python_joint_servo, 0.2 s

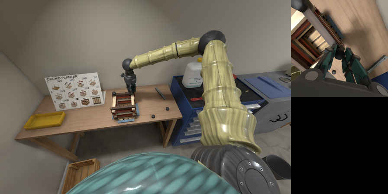R joints 110 43 55 101 101 67 -146, 760 -233 184, 0 0 -100, 30 -95 0, 26. Torso joints 792. Base. Head -27 46. Camera 122 -38 781, 62 -32 -72, -45 -89 0
arm.servo_j([1.915, 0.757, 0.966, 1.763, 1.761, 1.175, -2.556])
arm.gripper.move(0.026)
torso.move(0.792)
base.move(0.000, 0.000, 0.000)
head.move(-0.472, 0.803)

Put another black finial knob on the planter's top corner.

arm.servo_j([1.927, 0.749, 0.946, 1.763, 1.772, 1.162, -2.261])
arm.gripper.move(0.000)
